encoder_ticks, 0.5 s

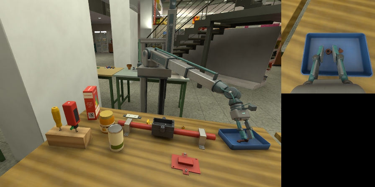R joints -43 80 198 202 -28 -41 -140, 829 625 33, 68 22 -70, 31 -95 0, 25. Torso joints 700. Base. Camera 1471 239 485, -89 -23 -39, -24 97 0
1562,2962,198,202,1734,1586,450,25,700,0,0,2048

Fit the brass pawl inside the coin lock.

1563,2979,196,200,1742,1562,444,27,700,0,0,2048
